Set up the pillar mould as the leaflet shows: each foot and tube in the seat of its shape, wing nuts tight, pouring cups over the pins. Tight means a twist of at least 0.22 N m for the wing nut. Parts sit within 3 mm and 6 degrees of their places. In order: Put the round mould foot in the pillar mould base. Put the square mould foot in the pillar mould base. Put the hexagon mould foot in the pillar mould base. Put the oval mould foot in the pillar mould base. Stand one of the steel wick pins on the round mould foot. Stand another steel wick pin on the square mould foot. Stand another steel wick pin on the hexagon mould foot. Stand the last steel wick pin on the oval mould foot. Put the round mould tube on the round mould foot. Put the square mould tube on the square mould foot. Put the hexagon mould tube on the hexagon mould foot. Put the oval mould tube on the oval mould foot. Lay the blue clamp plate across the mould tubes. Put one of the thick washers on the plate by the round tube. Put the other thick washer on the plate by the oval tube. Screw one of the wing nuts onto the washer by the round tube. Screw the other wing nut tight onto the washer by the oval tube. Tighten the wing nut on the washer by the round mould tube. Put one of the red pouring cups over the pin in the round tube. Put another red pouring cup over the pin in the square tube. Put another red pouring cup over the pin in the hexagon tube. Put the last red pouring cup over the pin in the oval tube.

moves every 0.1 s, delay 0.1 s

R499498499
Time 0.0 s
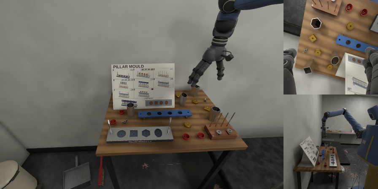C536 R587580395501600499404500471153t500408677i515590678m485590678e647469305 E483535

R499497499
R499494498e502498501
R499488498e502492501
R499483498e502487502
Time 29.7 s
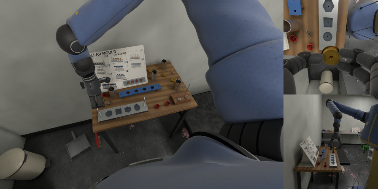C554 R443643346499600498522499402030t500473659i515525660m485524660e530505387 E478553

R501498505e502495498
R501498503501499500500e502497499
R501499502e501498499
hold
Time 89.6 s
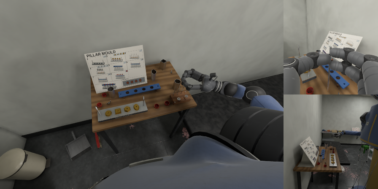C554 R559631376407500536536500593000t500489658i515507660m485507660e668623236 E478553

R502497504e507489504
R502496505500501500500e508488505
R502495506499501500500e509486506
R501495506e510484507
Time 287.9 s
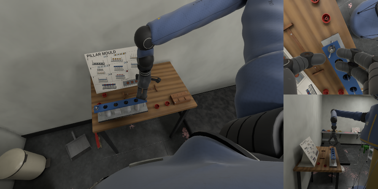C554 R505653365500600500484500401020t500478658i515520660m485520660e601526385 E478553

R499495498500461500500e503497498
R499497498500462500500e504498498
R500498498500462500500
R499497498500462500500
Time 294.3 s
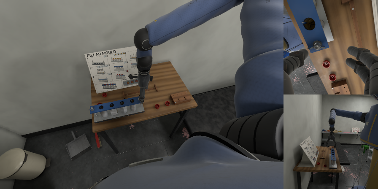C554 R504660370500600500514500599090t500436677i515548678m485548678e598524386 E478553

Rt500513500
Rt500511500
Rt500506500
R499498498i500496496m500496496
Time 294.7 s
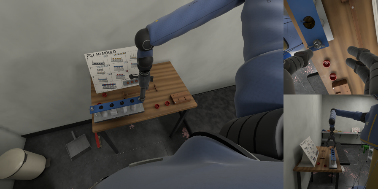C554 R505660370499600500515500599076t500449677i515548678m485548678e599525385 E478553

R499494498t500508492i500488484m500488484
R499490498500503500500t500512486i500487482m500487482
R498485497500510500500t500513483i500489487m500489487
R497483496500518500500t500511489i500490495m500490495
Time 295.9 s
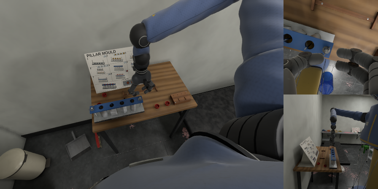C554 R500653365500600500592500539024t500475659i515521660m485521660e595522386 E478553

R495506493500529500500t500504498i500496498m500495498e497509503
R497509495500523500500t500501499i500499499m500499499e498509502
R498510497500514500500t500504499i500497499m500497499
R498508498t500500501i500502501m500503501
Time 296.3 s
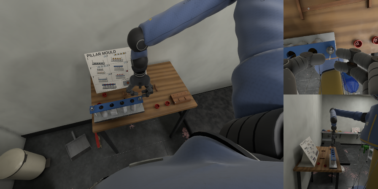C554 R499657363500600500600500499018t500478657i515519659m485518659e592525388 E478553

R499504498500501500500t500500501
hold
hold
hold
R499502498
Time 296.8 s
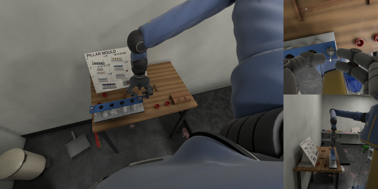C554 R498658363500600500600500498020t500478658i515520660m485521660e591526388 E478553

R498506498500501501500
R498509498
R499509498
R499509499
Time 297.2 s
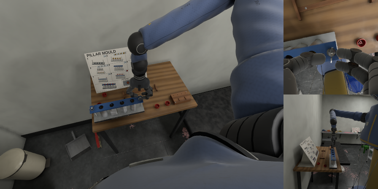C554 R498661363500600500600500497020t500478658i515520660m485521660e591529389 E478553

R499508499
R500505498
R500503498
hold
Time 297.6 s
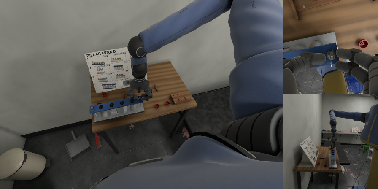C554 R498665363500600500600500497020t500478658i515520660m485521660e591532389 E478553

hold
hold
Rt500505500i500496500m500495500
hold
Rt500505500i500496500m500495500
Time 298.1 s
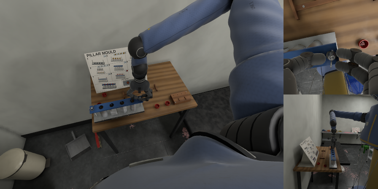C554 R498665363500600500600500497016t500480658i515519660m485519660e591532389 E478553

Rt500503500i500496500m500495500
Rt500503500i500496500m500495500
Rt500503500i500496500m500495500
Rt500504500i500496500m500495500
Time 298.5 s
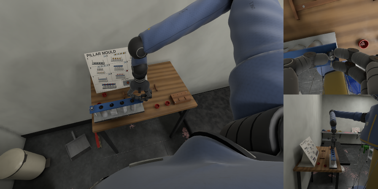C554 R498665363499600500600500497007t500484659i515514660m485513660e591532389 E478553

Rt500499500i500496500m500501500
R499499499t500502498i500498499m500497498
Rt500509494i500493496m500492495
Rt500515490i500489493m500487492
Rt500516490i500488492m500486492
Rt500516490i500487493m500485492
hold
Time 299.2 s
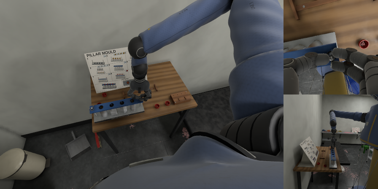C554 R498665363499600500600501497003t500486658i515512659m485511660e591532389 E478553

hold
R499499499500510499500
R499499499500521499500e501501501
R499499499500530500500
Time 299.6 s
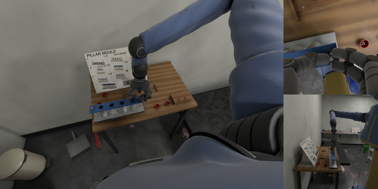C554 R498665363499600500599501487003t500486658i515512660m485511660e591532389 E478553

R500499499501536500500
R500499499500539499500e502503500
R500499499500539499500
R500499499500535499500
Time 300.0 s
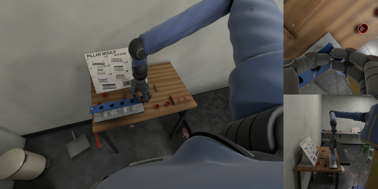C554 R498666363499600501579501438003t500486658i515512660m485511660e591534389 E478553

R500499499500530500500
R500499498500528500500e503501500
R500499498499527500500
R500499498499527500500
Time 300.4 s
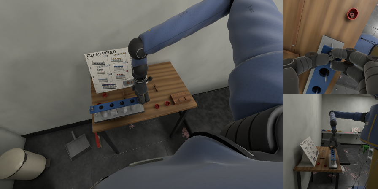C554 R498666363500600502543502410003t500486658i515511660m485511660e591536390 E478553

R500499498500527500500
R500499498500525500500
R500499498499522500500e504500499
R500499498499521500500
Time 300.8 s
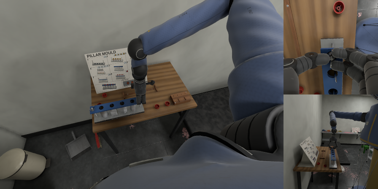C554 R498666363500600502506502400003t500486658i515511660m485511660e592537389 E478553

R500499498499520500500
R500499498499517500500
R500499498500513500500
R500499497500507500500
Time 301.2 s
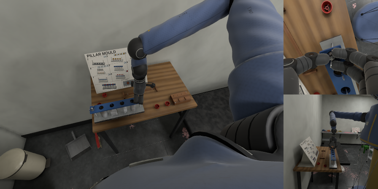C554 R498666363500600502478502402003t500486658i515511660m485511660e591537390 E478553

hold
hold
R500499498499509500500
R500499498499519500500
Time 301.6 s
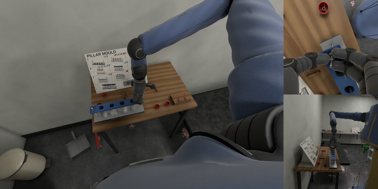C554 R499666363501600502472502404003t500486658i515511660m485511660e591537390 E478553

R500499497499524500500e504502499
R500499497499524500500
R500499497499516500500
hold
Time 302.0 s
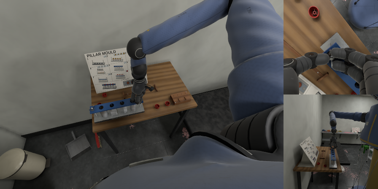C554 R499666363501600501443502418003t500486659i515508659m485514661e591537390 E478553

Rt500517488i500492494m500481489
R499499499500500500500
hold
hold
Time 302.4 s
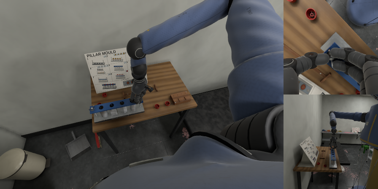C554 R499666363501600502442502419003t500486659i515508659m485514661e591537390 E478553

hold
hold
R499498499500495500500t500514491i500494496m500484492
R499498499500489500500t500506497i500497499m500494497
R499497499499486500500t500499500i500501500m500501500
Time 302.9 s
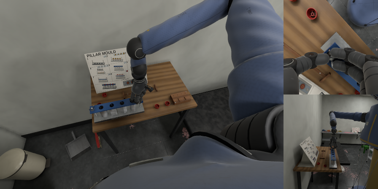C554 R498666363501600502445502416003t500486659i515508659m485514661e591537390 E478553

R499497499499486499500t500498500i500502500m500503500
R499497499500492499500t500496500i500503499m500504500
R499496498t500495500i500503499m500505500
R500493498t500494500i500509500m500506500
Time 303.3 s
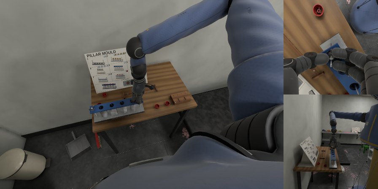C554 R498665363502600502461502408009t500483659i515512659m485516661e591537390 E478553

R500489498500500500500
R497481498500498500500m500502499e506487498
R491475496500496500500e499483499
R475480492499489500500e479487504
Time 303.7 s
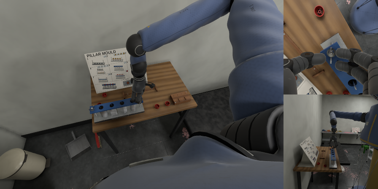C554 R498659363501600502463502407020t500478659i515520660m485521661e590531389 E478553

R458490488499481499500e458493510
R448496487500477499500e445496511
R446498486500476500500e444498508
R448497485499476500500e449498506
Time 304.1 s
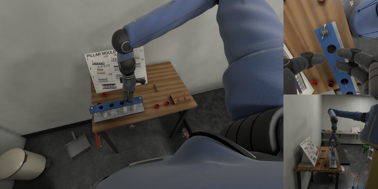C554 R480655359502600501490501400020t500478659i515521660m485520660e567528394 E478553

R448497485499476501500e449499503
R448497485500476501500
R448498485500475500500
R447498486500475500500
